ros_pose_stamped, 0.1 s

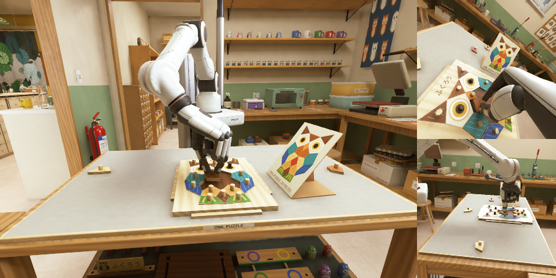R 644 -305 878, 0 0 -100, 57 82 0, 0, tips 21 52 177, 23 82 178, 10 64 91, -14 59 82, -31 59 74. Base. Camera 1107 -564 1119, -85 45 -27, 48 88 -1
pose: {position: {x: 0.6437, y: -0.3046, z: 0.8783}, orientation: {x: 0.297, y: 0.955, z: 0.001, w: 0.001}}
gripper: {position: 0.0000}
thumb: {thumb_x: 0.0214, thumb_y: 0.0520, thumb_z: 0.1768}
index: {index_x: 0.0225, index_y: 0.0815, index_z: 0.1783}
middle: {middle_x: 0.0095, middle_y: 0.0637, middle_z: 0.0915}
ring: {ring_x: -0.0140, ring_y: 0.0594, ring_z: 0.0818}
little: {little_x: -0.0308, little_y: 0.0586, little_z: 0.0742}
base: {forward: 0.0000, left: 0.0000, turn_left: 0.000}

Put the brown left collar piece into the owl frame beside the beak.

pose: {position: {x: 0.6395, y: -0.3047, z: 0.8762}, orientation: {x: 0.299, y: 0.954, z: 0.002, w: 0.001}}
thumb: {thumb_x: 0.0224, thumb_y: 0.0588, thumb_z: 0.1748}
index: {index_x: 0.0234, index_y: 0.0749, index_z: 0.1764}
middle: {middle_x: 0.0094, middle_y: 0.0637, middle_z: 0.0913}
ring: {ring_x: -0.0141, ring_y: 0.0597, ring_z: 0.0815}
little: {little_x: -0.0303, little_y: 0.0586, little_z: 0.0743}
base: {forward: -0.0001, left: 0.0000, turn_left: 0.000}
